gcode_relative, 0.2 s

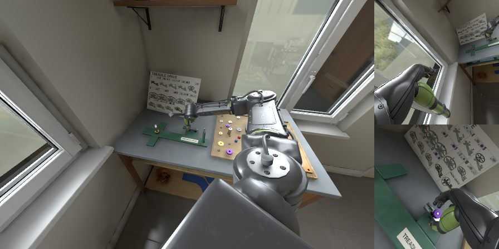R 478 -513 59, -1 -2 -100, 73 -68 1, 39, tips 15 20 124, 24 74 125, 6 74 126, -10 40 66, -21 39 59. L 206 270 500, 24 -11 -97, -87 43 -26, 96, tips 15 12 123, 21 -106 124, 4 -106 125, -13 -107 122, -28 -104 102. Base. Head -48 42. Camera 76 -63 617, 50 -55 -67, -74 -67 0

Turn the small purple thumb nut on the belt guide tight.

T1 G91 G1 X7.7 Y13.2 Z0.1 A0.0 B0.0 C0.0 S39.2
T2 G91 G1 X-0.5 Y-0.4 Z0.2
